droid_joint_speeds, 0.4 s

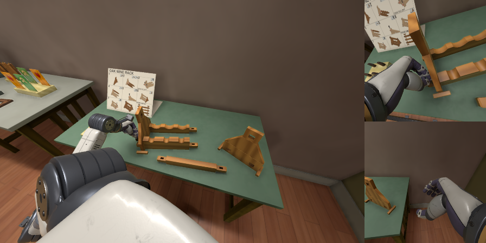R joints 14 45 16 115 74 -74 22, 527 -323 1068, 21 58 -79, 97 1 26, 53, tips 15 12 124, 21 80 126, 4 81 125, -13 81 122, -27 83 109. L joints -36 26 57 125 49 -80 29, 280 535 887, 14 -26 -96, -69 -72 10, 0, tips 16 -40 124, 24 -49 125, 6 -48 124, -10 -40 64, -21 -39 58. Torso joints 706. Base. Head 40 44. Camera 110 50 1422, 55 46 -69, 64 -77 0

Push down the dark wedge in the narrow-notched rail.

[0.00, 0.00, 0.00, 0.00, 0.00, 0.00, 0.00, 0.44, 0.000, 0.000, 0.000, 0.000, 0.000, 0.000, 0.000, 0.000, 0.000, 0.000, 0.000, 0.000, 0.000, 0.000, 0.000, 0.01, -0.03, -0.05, -0.04, -0.04, 0.06, -0.03, 1.00, 0.000, -0.004, -0.004, -0.001, 0.008, -0.002, 0.001, 0.004, -0.002, 0.000, 0.000, -0.006, 0.001, -0.001, -0.003, -0.001, 0.000, 0.000, 0.000, 0.00, 0.00]
